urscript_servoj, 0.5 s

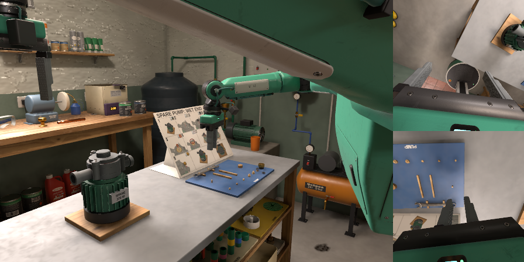R joints 84 76 -90 107 -93 84 39, 520 -457 987, 1 1 -100, 14 99 1, 24. L joints 114 33 -99 80 -71 97 -133, 657 192 1225, 0 0 -100, 0 -100 0, 110. Torso joints 685. Base. Camera 228 518 1265, 33 -92 -21, -94 -34 -1
servoj([1.4679, 1.3186, -1.5732, 1.8644, -1.6262, 1.4635, 0.6839]) # right
rq_move(200) # right
servoj([1.9884, 0.5685, -1.7324, 1.3982, -1.2381, 1.6960, -2.3186]) # left
rq_move(0) # left
set_torso([0.685])
set_base([0.000, 0.000, 0.0000])

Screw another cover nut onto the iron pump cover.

servoj([1.3636, 1.5745, -1.6042, 1.9079, -1.6473, 1.3274, -0.0745]) # right
servoj([1.9875, 0.5678, -1.7330, 1.3966, -1.2388, 1.6958, -2.3198]) # left
set_base([0.000, 0.000, -0.0001])
